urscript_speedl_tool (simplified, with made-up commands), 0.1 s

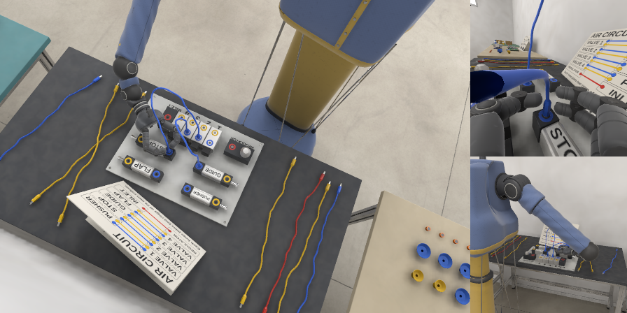R -132 1165 417, 57 18 -80, -81 -6 -59, 20, tips 0 -22 158, 15 20 160, -15 20 161. Base. Camera 1251, 10 94 32, 99 -10 0

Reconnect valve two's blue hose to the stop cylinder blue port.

speedl(in_tool([0.000, 0.000, 0.000, 0.00, 0.00, 0.00]), a=5)
rq_move(222)
set_thumb([0.000, 0.000, 0.000])
set_index([0.000, 0.000, 0.000])
set_middle([0.000, 0.000, 0.000])
set_base([0.000, 0.000, 0.00])
